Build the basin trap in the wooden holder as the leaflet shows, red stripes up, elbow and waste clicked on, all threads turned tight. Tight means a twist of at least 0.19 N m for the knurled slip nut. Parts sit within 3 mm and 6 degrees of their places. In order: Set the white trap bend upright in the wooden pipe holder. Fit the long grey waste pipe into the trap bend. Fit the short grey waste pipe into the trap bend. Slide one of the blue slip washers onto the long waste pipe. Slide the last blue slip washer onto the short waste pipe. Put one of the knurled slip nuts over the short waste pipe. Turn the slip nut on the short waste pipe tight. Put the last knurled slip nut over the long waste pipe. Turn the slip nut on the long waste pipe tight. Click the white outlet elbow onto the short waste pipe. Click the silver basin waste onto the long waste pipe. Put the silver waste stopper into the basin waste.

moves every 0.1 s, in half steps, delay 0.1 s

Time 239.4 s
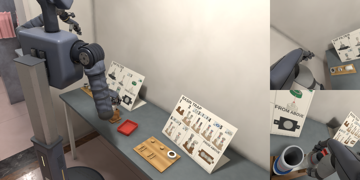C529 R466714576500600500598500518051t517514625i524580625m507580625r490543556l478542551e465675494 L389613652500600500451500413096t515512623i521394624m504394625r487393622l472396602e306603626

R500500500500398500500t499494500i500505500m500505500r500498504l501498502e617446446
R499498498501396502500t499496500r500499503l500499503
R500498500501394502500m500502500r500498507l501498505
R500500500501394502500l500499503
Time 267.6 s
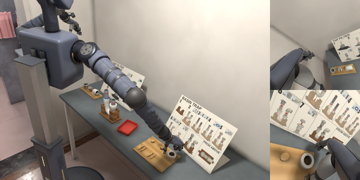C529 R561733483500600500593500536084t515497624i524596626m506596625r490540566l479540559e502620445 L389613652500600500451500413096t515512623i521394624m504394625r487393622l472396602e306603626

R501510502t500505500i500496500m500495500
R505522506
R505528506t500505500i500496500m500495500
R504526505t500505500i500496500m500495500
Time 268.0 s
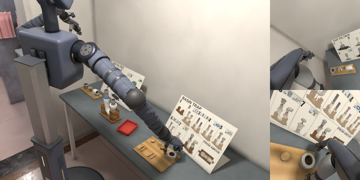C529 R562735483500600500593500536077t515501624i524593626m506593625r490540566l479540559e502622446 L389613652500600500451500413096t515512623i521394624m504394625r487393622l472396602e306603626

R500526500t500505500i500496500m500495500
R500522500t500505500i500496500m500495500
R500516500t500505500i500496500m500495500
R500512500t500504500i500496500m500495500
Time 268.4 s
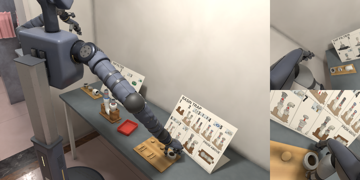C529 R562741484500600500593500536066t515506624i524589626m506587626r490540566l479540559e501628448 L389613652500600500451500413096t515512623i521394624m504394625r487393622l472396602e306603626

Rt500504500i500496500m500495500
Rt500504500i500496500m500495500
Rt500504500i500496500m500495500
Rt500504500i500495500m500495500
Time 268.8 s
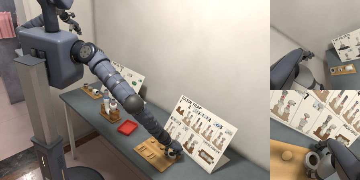C529 R562742484500600500593500536056t515511624i524583626m506581626r490540566l479540559e501630449 L389613652500600500451500413096t515512623i521394624m504394625r487393622l472396602e306603626

Rt500504500i500495500m500495500
Rt500499500i500495500m500500499
Ri500495500
Rt500505500i500498500m500497499
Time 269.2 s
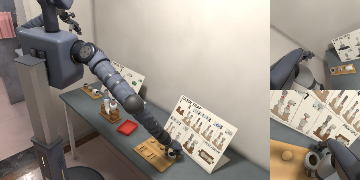C529 R562742484500600500593500536050t515513625i524578626m506577626r490540566l479540559e500630449 L389613652500600500451500413096t515512623i521394624m504394625r487393622l472396602e306603626

Rt501518498i499494499m500491499r500500498l500500499
Rt502528495i499489498m500487497r500500497l500500497
Rt502530493i499486497m500486496
Rt502530493i499485497m500484496r500500497l501500498
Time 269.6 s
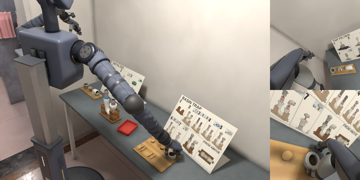C529 R562742484500600500593500536047t515514624i524577626m506576625r490540564l479540558e500630449 L389613652500600500451500413096t515512623i521394624m504394625r487393622l472396602e306603626

Rr500500497l501501498
Ri498485497l501501498
Rt502530493m499484495r500500497l500500498
Rl500500498
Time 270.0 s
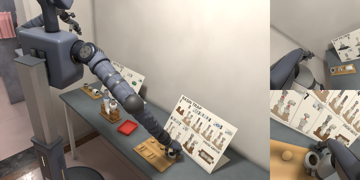C529 R562742484500600500593500536046t516515624i524576625m507576625r491540561l479540555e501630449 L389613652500600500451500413096t515512623i521394624m504394625r487393622l472396602e306603626

Rr499501497l500500498
R498496501
R493476508500498500500l500501498
R484458519500494500500
R463458548500486500500r500501499l500501499
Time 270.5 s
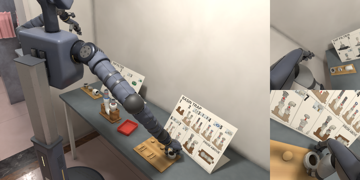C529 R562740485500600500593500536046t516515625i524576625m506575625r490541557l479541552e501628448 L389613652500600500451500413096t515512623i521394624m504394625r487393622l472396602e306603626

R444470575500480500500
R437474586501478502500e519474506
R435474587501476502500r500501499e524474512
R433474584501476502500
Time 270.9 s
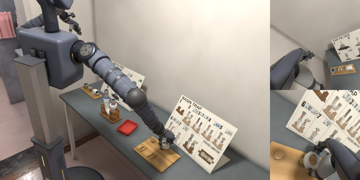C529 R551732498500600500588500548046t516515625i524576625m506575625r490542557l478542551e504620446 L389613652500600500451500413096t515512623i521394624m504394625r487393622l472396602e306603626

R433472581501476502500
R432470579501476502500
R429468579501476502500
R429466579500474500500
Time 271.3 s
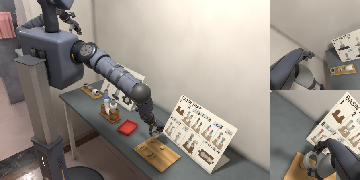C529 R534725518500600501576500565046t516515625i524576625m506575625r490542556l478542551e509616451 L389613652500600500451500413096t515512623i521394624m504394625r487393622l472396602e306603626

R431466578500474500500
R428466574500476503500
R427464573500476503500
R427462573501474502500
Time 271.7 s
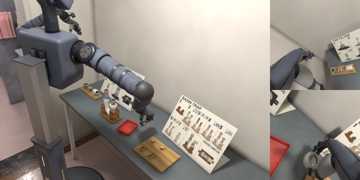C529 R520719533499600500564501577046t516515625i524576625m506575625r490542556l478542551e512617454 L389613652500600500451500413096t515512623i521394624m504394625r487393622l472396602e306603626

R426462571501474502500
R426460571501476502500
R426460571501476502500e502540529
R425460570501474502500
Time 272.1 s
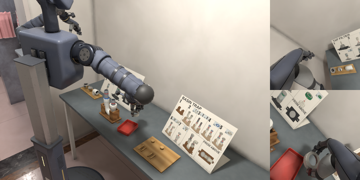C529 R504711548499600500549501587046t516515625i524576625m506575625r490542556l478542551e512624458 L389613652500600500451500413096t515512623i521394624m504394625r487393622l472396602e306603626

R425458570501474502500
R424458568501474502500
R424458568500474500500
R424458568498474501500
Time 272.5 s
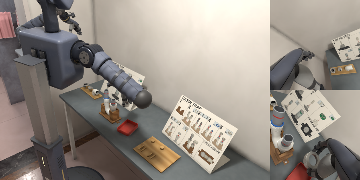C529 R487702563498600500531501595046t516515625i524576625m506575625r490542556l478542551e511635467 L389613652500600500451500413096t515512623i521394624m504394625r487393622l472396602e306603626

R422458566500474503500
R422458566501474502500
R421458565501472502500
R421458562500472500500
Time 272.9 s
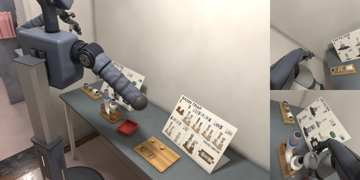C529 R470693578498600499511501599046t516515625i524576625m506575625r490542556l478542551e507649483 L389613652500600500452500413096t515512623i521394624m504394625r487393622l472396602e306603626

R423462558500474500500
R441484545500482503500
R465506527500486503500
R486508511501478502500
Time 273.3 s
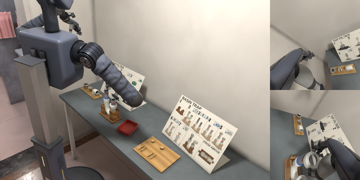C529 R454686590497600498493502600046t516515625i524576625m506575625r490542556l478542551e502657502 L389613652500600500452500413096t515512623i521394624m504394625r487393622l472396602e306603626

R498502501503464500500e528474504
R502502499503438500500
R502502499501412502500
R503500500502402503500
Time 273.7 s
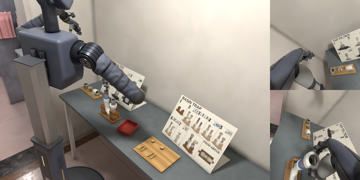C529 R452687591498600498464501593046t516515625i524576625m506575625r490542556l478542551e507652505 L389613652500600500451500413096t515512623i521394624m504394625r487393622l472396602e306603626

R501498502504400505500
R501498502502398503500e507478560
R500498500502398503500t501530493r500501500
R500498500502398503500
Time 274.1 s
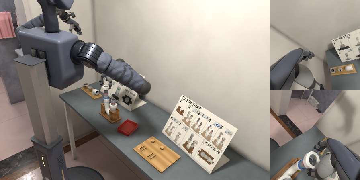C529 R452687591498600498410499544046t516515625i524576625m506575625r490542556l478542551e513643515 L389613652500600500452500413096t515512623i521394624m504394625r487393622l472396602e306603626

R500498500502398503500
R498500501501396502500
R497500500501396502500
R499500498501398502500
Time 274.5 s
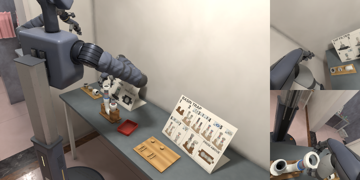C529 R452687591497600499405497469046t515515625i524576625m506575625r490543556l478542551e509641532 L389613652500600500452500413096t515512623i521394624m504394625r487393622l472396602e306603626

R499500498503398500500e474456585
R499498498503398500500e483422590
R500498500503398500500e482404589
R503500500503398500500e473408581
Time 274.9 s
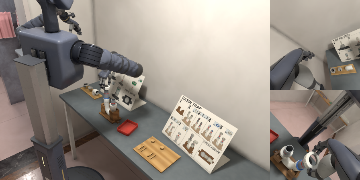C529 R452687591497600499454498411046t515515624i524576625m506575625r490543556l478542551e503631551 L389613652500600500452500413096t515512623i521394624m504394625r487393622l472396602e306603626

R503500500503398500500e467424565
R502498499503400500500e466448548
R499498498501404502500
R499500498500426500500
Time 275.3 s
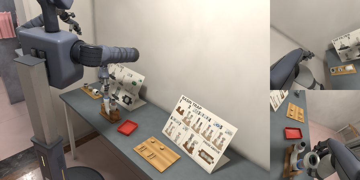C529 R452687591497600499529500404046t515515624i524576625m506575625r490543556l478542551e497615565 L389613652500600500451500413096t515512623i521394624m504394625r487393622l472396602e306603626

R499500498502452499500
R502500499500476500500
R500500500500494500500
hold
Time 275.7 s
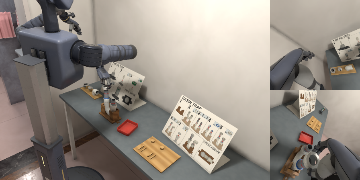C529 R452687591497600498564500423046t515515624i524576625m506575625r490543556l478542551e494613567 L389613652500600500451500413096t515512623i521394624m504394625r487393622l472396602e306603626

hold
R498512501499500498500
R497526502498500497500
R497528502
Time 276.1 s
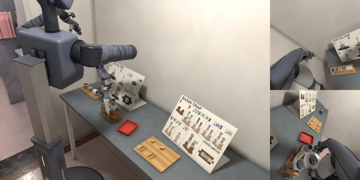C529 R452688591498600498564500423046t515515624i524576625m506575625r490543556l478542551e493613568 L389613652500600500451500413096t515512623i521394624m504394625r487393622l472396602e306603626

R500526500
R502534499e493514500
R500544497e490520500
R498550497e486524501
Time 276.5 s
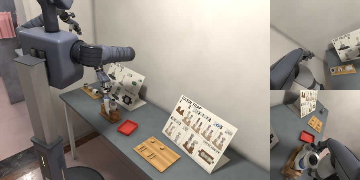C529 R452695592499600497564498423046t515515624i524576625m506575625r490543556l478542551e491617568 L389613652500600500451500413096t515512623i521394624m504394625r487393622l472396602e306603626

R499552498
R499548498
R500538500
R500522500
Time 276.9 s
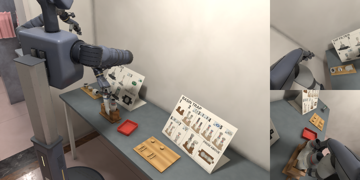C529 R452706591499600497564498423046t515515624i524576625m506575625r490543556l478542551e488622568 L389613652500600500451500413096t515512623i521394624m504394625r487393622l472396602e306603626

hold
hold
hold
R502502496504500499500t501528494i498487498m500485495
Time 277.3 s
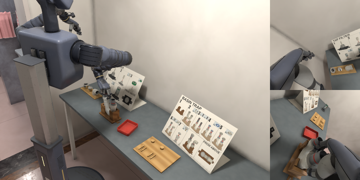C529 R451708591499600497564499423046t515515625i524576625m506575625r490543556l478542551e487624568 L389613652500600500451500413096t515512623i521394624m504394625r487393622l472396602e306603626

R501500494506502498500t501525495i498488498m500486496
R499502496503516498500t501523495i499489498m500488496
R499504498502534499500t501522496i499490499
R500504500500564500500t501521497i499491499m500489497
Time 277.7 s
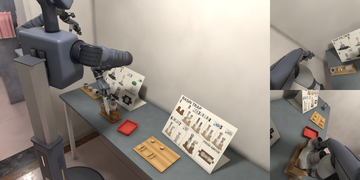C529 R451708591500600500557500418047t515514624i524576625m506575625r490543556l478542551e488625567 L389613652500600500451500413096t515512623i521394624m504394625r487393622l472396602e306603626

R500502500501592502500t501520497i499492499m500490497e523520475
R500502500501604502500i499493499m500490498
R501502502500606500500t502520497m500491498
R503502500500606500500e547518452
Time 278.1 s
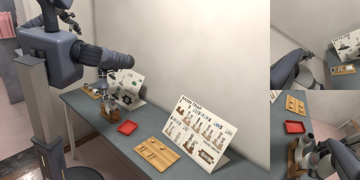C529 R451708591500600500505500400047t514513624i524575625m506575624r490543556l478542551e492628562 L389613652500600500451500413096t515512623i521394624m504394625r487393622l472396602e306603626

R503502500501606502500t503519497
R503502500501606502500
R503500500501606502500e556510425
R506500501501606502500
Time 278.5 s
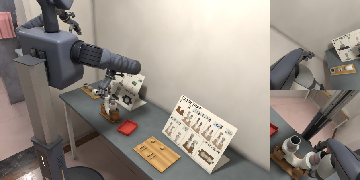C529 R451708592500600500426500433047t514513624i524576625m506575625r490543556l478542551e505632547 L389613652500600500451500413096t515512623i521394624m504394625r487393622l472396602e306603626

R506502501501606502500
R506502501500606500500e547500417
R504500499500600500500
R504500499501574502500
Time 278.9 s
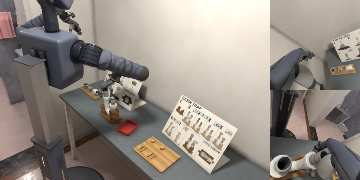C529 R451708592501600500400500495047t515514624i524576625m506576625r490543556l478542551e513633534 L389613652500600500451500413096t515512623i521394624m504394625r487393622l472396602e306603626

R503500498501546502500
R503500498500532500500
R503502498500530500500
R502502499500528500500
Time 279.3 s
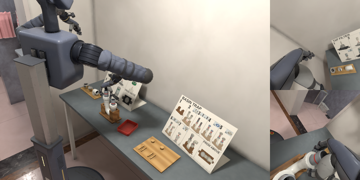C529 R451708592500600500408500539047t515514624i524576626m506576625r490543556l478542551e517633524 L389613652500600500451500413096t515512623i521394624m504394625r487393622l472396602e306603626

R502500499500528500500e499514473
R502500499500530500500e495526466
R502502499500546500500e486546448
R502502499500568500500e465574424
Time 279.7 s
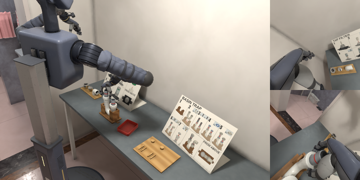C529 R451708592500600500417500555047t515514624i524576626m506576625r490543556l478542551e517635520 L389613652500600500451500413096t515512623i521394624m504394625r487393622l472396602e306603626

R502502496502574499500e455576424
R503500498502560499500
R503502498499542498500
R503502500499536498500
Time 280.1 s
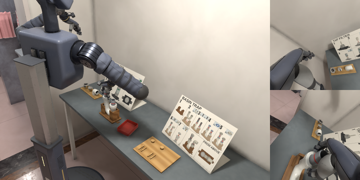C529 R452708592499600500452500588047t515514624i524577626m506576625r490543556l478542551e510649506 L389613652500600500451500413096t515512623i521394624m504394625r487393622l472396602e306603626

R503502500500534500500
R502502499502534499500
R500500497500534497500
R500502497499534498500
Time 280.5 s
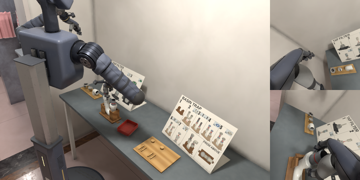C529 R452708592499600500476499597047t516514624i524577626m506576625r490543556l478542551e505655502 L389613652500600500451500413096t515512623i521394624m504394625r487393622l472396602e306603626

R502502499500534500500
R502502499500534500500
R499502498500534500500
R499502498499534498500
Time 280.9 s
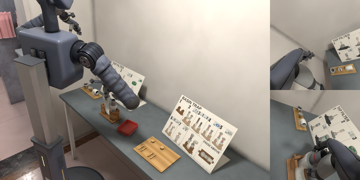C529 R452708592500600501502499600047t516514624i524577626m506576625r490543556l478542551e498660499 L389613652500600500451500413096t515512623i521394624m504394625r487393622l472396602e306603626

R500502497499540498500
R500502497499566498500e432542509
R499502498498590501500
R499502498500602500500
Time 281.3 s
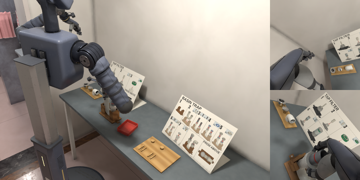C529 R452708591500600500545500589047t516514624i524577626m506576625r490543556l478542551e481671501 L389613652500600500451500413096t515512623i521394624m504394625r487393622l472396602e306603626

R498502497499604498500e380538543
R498502497499604498500
R499502498497598500500
R497502500497574500500
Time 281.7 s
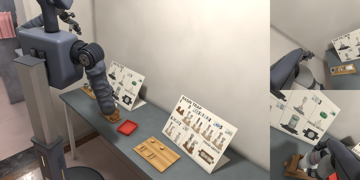C529 R452708591500600501591500541047t516514624i524577626m506576625r490543556l478542551e462676507 L389613652500600500451500413096t515512623i521394624m504394625r487393622l472396602e306603626

R497504500499546498500
R500502500500522500500e485498516
R502502499t500517498
hold
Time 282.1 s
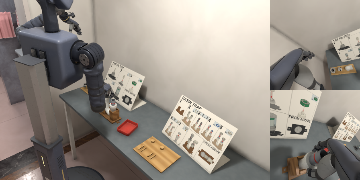C529 R452709591500600500600500502047t516514624i524577626m506576625r490543556l478542551e450677514 L389613652500600500451500413096t515512623i521394624m504394625r487393622l472396602e306603626

hold
R500500500500500500500
hold
hold
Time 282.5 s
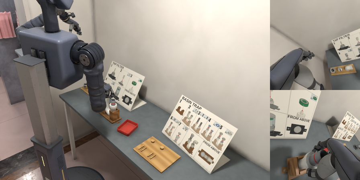C529 R452708591500600500600500501047t516514624i524576626m506575625r490543556l478542551e450676514 L389613652500600500451500413096t515512623i521394624m504394625r487393622l472396602e306603626

hold
R500502500500496500500t500516498i499494499
R500504503500492500500t500507500i500497500m500496499
R500502503500492500500t500499500i500501500m500501500
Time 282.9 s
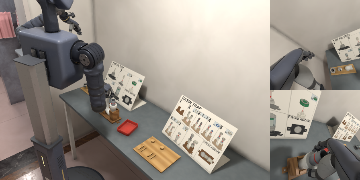C529 R452709591500600501600500503047t516513624i524576625m506575625r490543556l478542551e450676514 L389613652500600500451500413096t515512623i521394624m504394625r487393622l472396602e306603626

R498502501499492498500t500498500i500502500m500502500
R498502501500486500500t499498500i500503500m500503500
R501500502500474500500t499497500i500504500m500504500
R503500500500442500500t499492500i500510500m500510500r500499502l500499501
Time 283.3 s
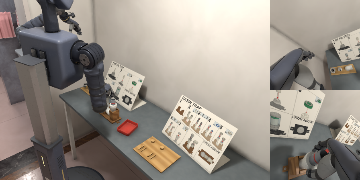C529 R452709591500600500599500513053t516511625i524579626m506578625r490543556l478542551e452677513 L389613652500600500451500413096t515512623i521394624m504394625r487393622l472396602e306603626

R500500500500412500500t500495500r500500504l500499503e593490450
R500500497500398500500i500505500r500499505l500499503
R502498499501396502500r500499503l501498506
R500500500500396503500r500497504l500499503e623454464
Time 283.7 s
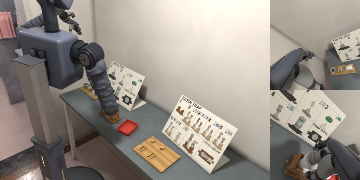C529 R452709591501600500572500570067t515505625i524588626m506587625r490542561l478541554e469674504 L389613652500600500451500413096t515512623i521394624m504394625r487393622l472396602e306603626

R498500501500394503500l500500503
R500498500501394502500r500499503l500500502
R500498500501396502500r500500502
R500498500500396503500
